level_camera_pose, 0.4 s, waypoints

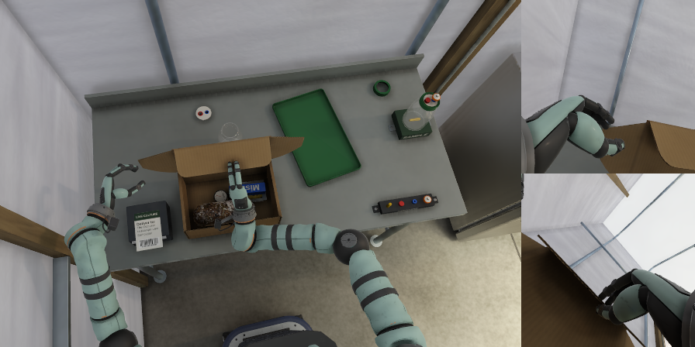R -36 1036 398, -16 1 99, 0 -100 1, 8, tips 13 32 104, 20 52 107, 3 53 107. L -281 999 356, 75 41 53, 48 23 -85, 28, tips 13 -19 105, 18 -60 105, 3 -60 105. Base. Camera 1283, 3 94 35, 100 -4 0
R491759349484501599500400501008t500500500i500500500m500500500 L430750339575541553548523415028t500500500i500500500m500500500 B500500500

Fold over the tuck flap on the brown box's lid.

R500760342479511597504401512031t500487501i498511498m501511498 L426751343575547548545518412028t500500499m500501500
